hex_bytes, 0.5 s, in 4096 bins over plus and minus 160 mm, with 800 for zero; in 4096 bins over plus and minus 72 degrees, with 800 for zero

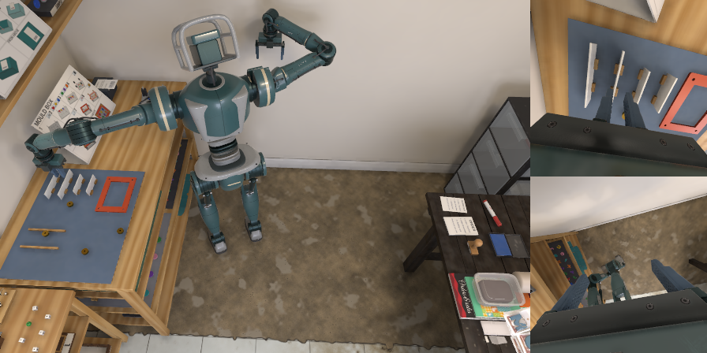R 22 1115 1550, -1 100 1, 100 1 -5, 110. L -916 1301 955, 0 100 -1, 100 0 -5, 20. Base. Camera 1402, 0 81 59, 100 0 0

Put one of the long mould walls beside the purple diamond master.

8008008008008008000007A07E28E57FC806801D17800800800
